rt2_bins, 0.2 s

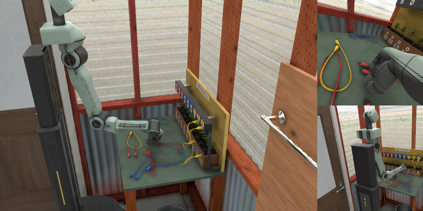R 484 -12 29, -27 21 -94, 62 79 0, 11, tips 22 35 129, 23 78 131, 8 53 89, -13 49 79. Base. Camera 235 -1622 1121, 17 88 -45, 98 -20 -2

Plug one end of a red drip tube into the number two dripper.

0 128 127 130 129 128 126 231 128 128 128 128 128 128 128 128 128 128 128 128 128 128 128
